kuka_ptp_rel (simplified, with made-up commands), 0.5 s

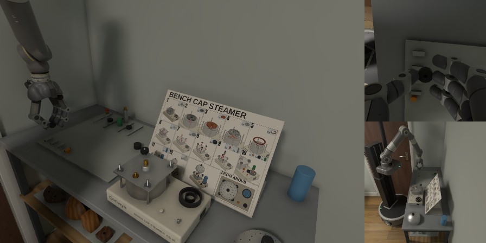R joints -51 39 12 113 -24 34 37, 295 436 897, 0 1 -100, 88 48 0, 22, tips 0 -23 176, 30 20 178, 0 22 178, -30 20 178. Torso joints 833. Base. Camera 282 -511 1342, 51 73 -45, 84 -54 7

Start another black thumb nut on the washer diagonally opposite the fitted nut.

PTP_REL {A1 9.28, A2 -13.73, A3 5.96, A4 4.65, A5 0.53, A6 10.91, A7 -18.85}
GRIP(7.4)
SET_thumb({thumb_x 0.0, thumb_y -3.0, thumb_z 0.0})
SET_index({index_x 0.0, index_y 1.2, index_z 0.0})
